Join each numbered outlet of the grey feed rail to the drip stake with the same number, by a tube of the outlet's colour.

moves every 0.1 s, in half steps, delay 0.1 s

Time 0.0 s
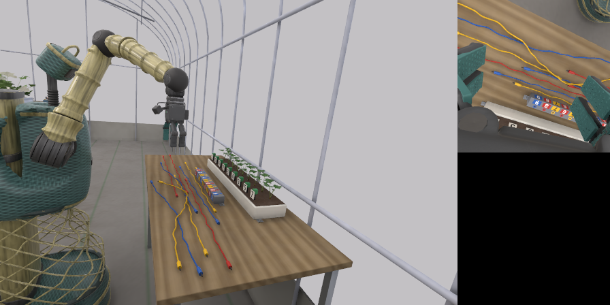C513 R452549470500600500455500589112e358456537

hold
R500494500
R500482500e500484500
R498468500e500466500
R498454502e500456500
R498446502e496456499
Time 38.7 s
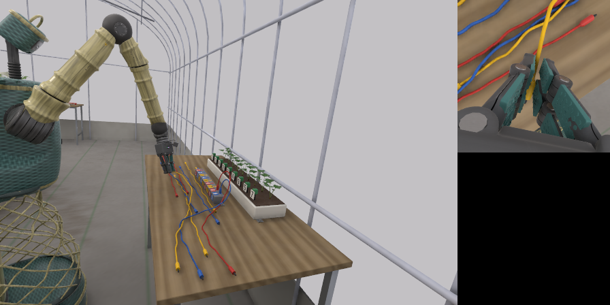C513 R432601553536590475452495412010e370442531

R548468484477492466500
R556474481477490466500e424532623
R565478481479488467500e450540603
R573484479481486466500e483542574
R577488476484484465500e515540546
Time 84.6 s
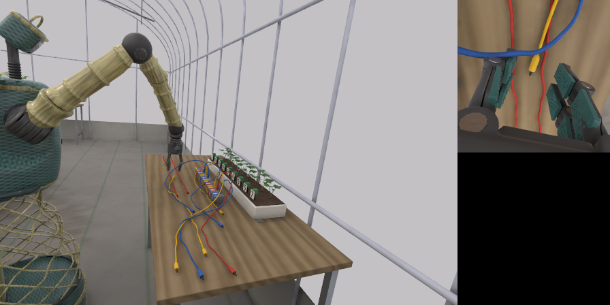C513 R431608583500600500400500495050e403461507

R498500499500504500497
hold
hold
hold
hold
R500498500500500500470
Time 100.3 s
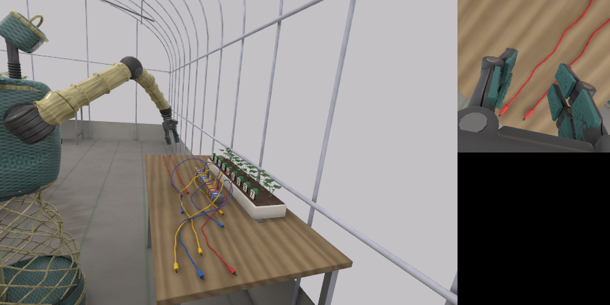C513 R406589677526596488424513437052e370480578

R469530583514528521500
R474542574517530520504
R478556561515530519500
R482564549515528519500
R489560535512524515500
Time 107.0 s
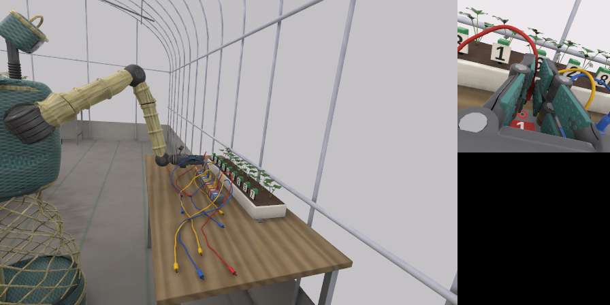C513 R468599602596501529529500404010e373485580

hold
hold
hold
hold
hold
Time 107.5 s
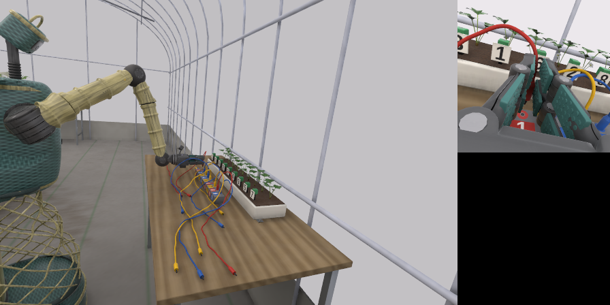C513 R468599603596501529529500404010e373485580

hold
R499510497
R497520496
R497522496e513516500
R498516499
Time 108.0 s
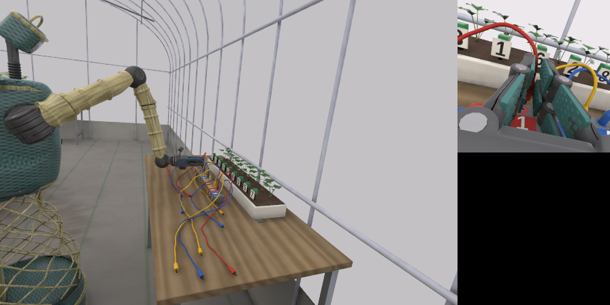C513 R467602602596501529529500404010e374488581

R503510499
R504510502499500502500
R502514501
R500518500499500502500
R502522501500500504500
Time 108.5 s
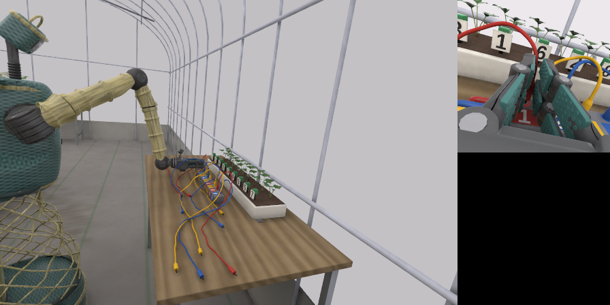C513 R468605602596501529529500404010e376490581

R502524501
R502528501
R502530501497500505500
R502524501
hold
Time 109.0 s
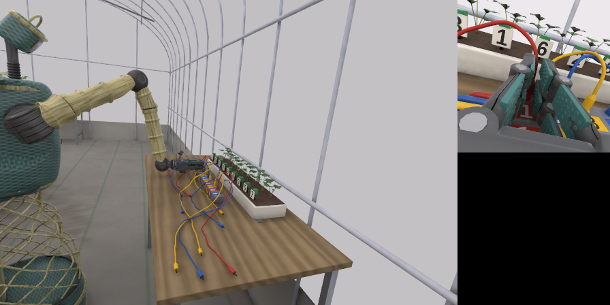C513 R468607602596501528528500404010e376492582

hold
R502514501500500504500
R500506500499500502500
R500498500500500500500
R500492500
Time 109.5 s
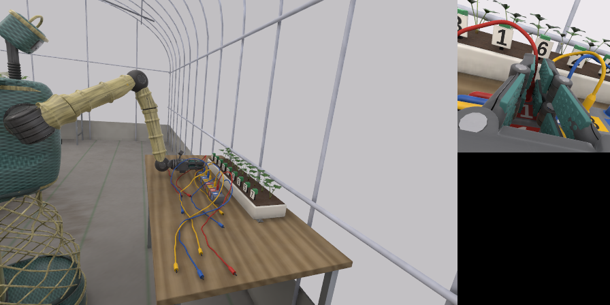C513 R468607602596501528528500404010e376492582

R500490500501500498500
hold
hold
R498490499501500498514
hold
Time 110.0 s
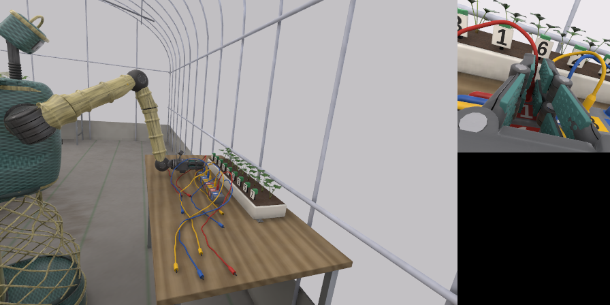C513 R468606602596501529529500404011e375491582

R498492499
hold
R498504499
R479496494e496492500
R455486486502500501500e485478499
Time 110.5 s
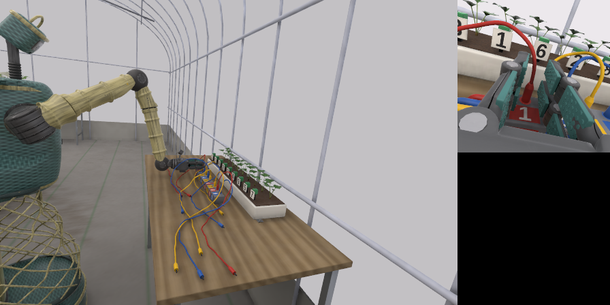C513 R466605601596500529529500404024e375490582

R441470484504508509503e471446486
R437456482509514518505
R441450493512518524500
R446456504514522530500
R450468528514524530500
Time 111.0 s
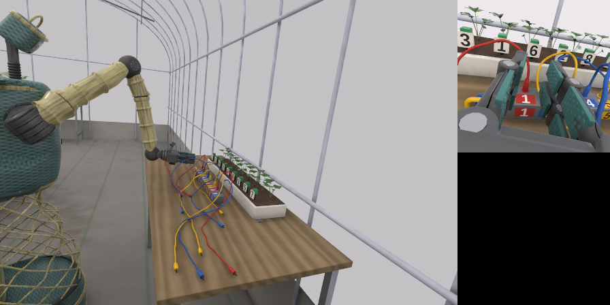C513 R451595599597515517515512402029e366471574

R448478550514522530505e470442467
R446486567514522530500e477458475
R446492571514522530500e482470482
R449496575514522530500e491480487
R451498576514520530505e500488487
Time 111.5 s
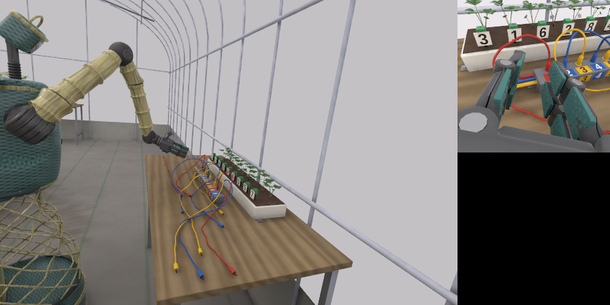C513 R437591615592539500489526404034e360461568

R451496576516520530500e509494487
R450496573514522530500e517500488
R450496573514522530500e525506490
R451498574514520530505e530514493
R451496574515520528500e533518497
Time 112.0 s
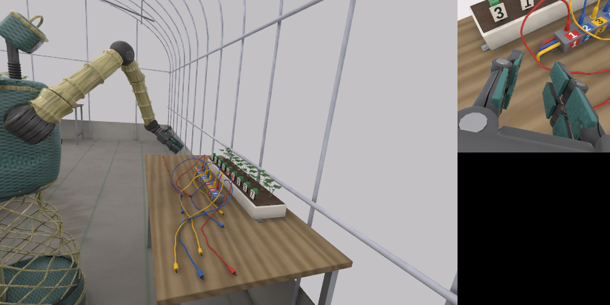C513 R423590635577563490463531413044e364461566

R450496573515522528500e536524500
R449498575514522530500e534528504
R451498574514520530505e532532507
R451498574515520528500e529536510
R450498573515522528500e527540514
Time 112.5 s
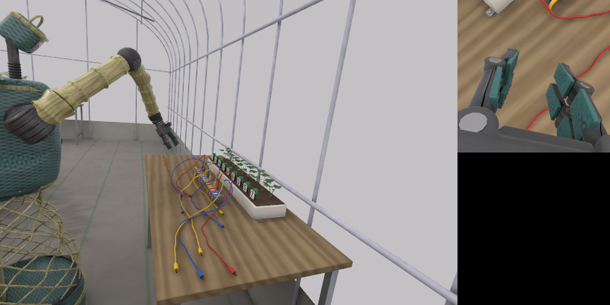C513 R409589655555582486439529427049e372469568

R450500573515522528503e525542517
R451502574515522528505
R453512571514522530500
R456520565514520530503
R462532557515520528500
